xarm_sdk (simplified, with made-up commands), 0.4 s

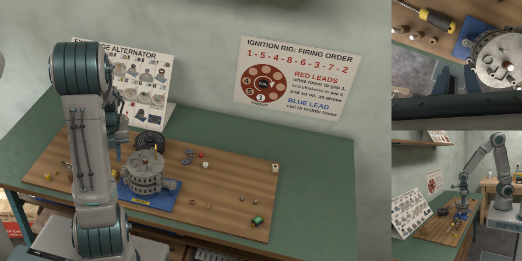R 376 122 179, 0 0 -100, 44 -90 0, 25. Base. Camera -416 -314 1087, 73 17 -67, 26 -96 4
arm.set_servo_cartesian([376.0, 121.6, 179.2, 179.7, -0.1, 26.2])
arm.set_gripper_position(192)
base.move(0.0, 0.0, 0.0)

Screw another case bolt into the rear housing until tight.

arm.set_servo_cartesian([377.5, 205.9, 141.2, 180.0, -0.2, 50.1])
